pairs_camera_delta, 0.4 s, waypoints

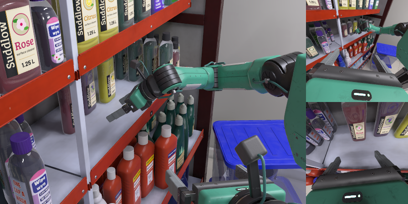R -117 23 1101, -77 45 46, 25 -45 86, 110. L 86 116 528, -26 -17 95, 97 -2 26, 110. Camera 1713, 0 -88 -47

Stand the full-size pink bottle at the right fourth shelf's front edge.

R: position x=-96 y=+3 z=+37 rotation rx=+2.0 ry=+5.1 rz=+8.6 | L: position x=+0 y=+0 z=+0 rotation rx=+0.0 ry=+0.0 rz=+0.1
